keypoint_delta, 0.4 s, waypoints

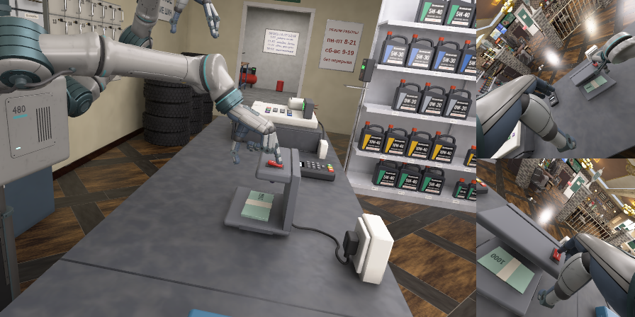R 74 240 723, 12 99 -2, 98 -12 -14, 53, tips 15 -1 122, 15 97 120, 6 36 87, -9 31 79, -18 32 70. L -124 -27 968, 0 100 0, -99 0 11, 93, tips 15 10 122, 21 -103 119, 4 -105 123, -13 -106 119, -28 -102 98. Camera 410, 4 32 95, 99 -12 0

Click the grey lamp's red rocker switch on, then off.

R502488499483500502508501498t500491500i501508498m500500500r500500499l500500500 L504501499499500501499501501
